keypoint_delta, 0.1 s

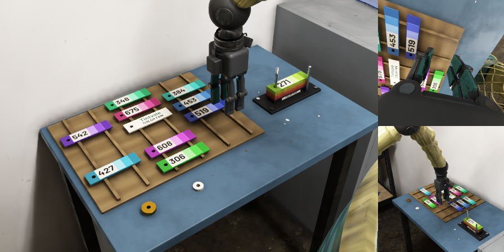R 70 607 826, 0 100 0, 55 0 -84, 43. Base. Camera 1500, -2 64 77, 100 3 0

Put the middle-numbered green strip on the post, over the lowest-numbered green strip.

R464509467 B500500500
